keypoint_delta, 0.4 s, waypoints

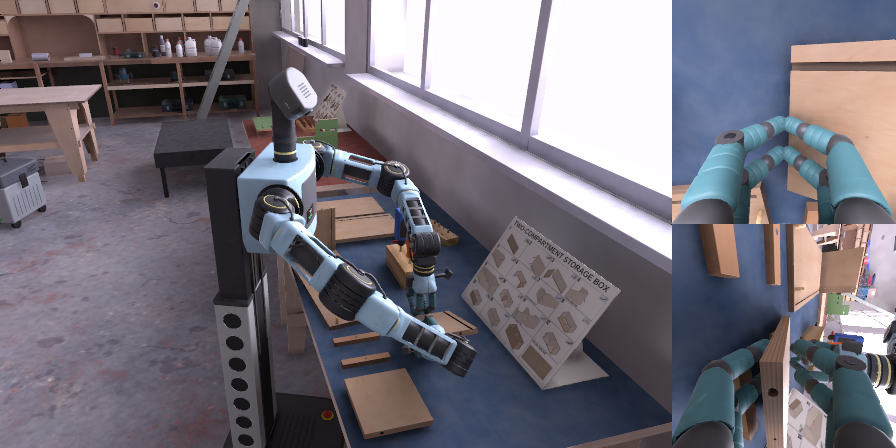R 216 826 1054, -23 40 89, -10 -92 38, 21, tips 19 -19 131, 19 18 131, -19 19 131, -19 -20 131. L 243 854 1195, 0 100 0, 25 0 -97, 0, tips 18 6 128, 19 -4 128, -19 -5 129, -19 5 129. Base. Camera 1735, 0 43 90, 100 1 0

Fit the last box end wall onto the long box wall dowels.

R500499500499497502500505499t500499500i500494500m500494500r500498500 L500500500501500496499500505t500504503i500494503m500495502r500505502 B500500500
